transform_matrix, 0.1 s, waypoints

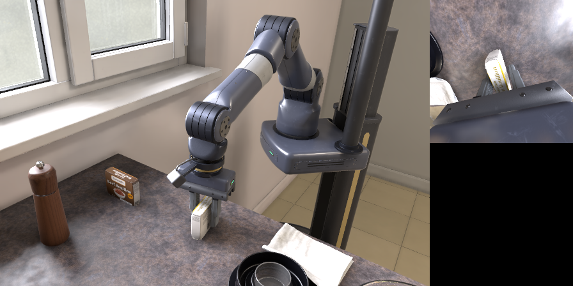R 468 478 28, 0 0 -100, 82 -57 0, 35. Camera 581 1081 518, -18 -87 -45, -98 19 4
matrix: 0.569 0.822 -0.001 0.468 0.822 -0.569 -0.001 0.478 -0.001 0.000 -1.000 0.028; gripper: 0.035

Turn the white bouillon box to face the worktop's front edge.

matrix: 0.569 0.822 -0.001 0.469 0.822 -0.569 -0.001 0.478 -0.001 -0.001 -1.000 0.028; gripper: 0.030
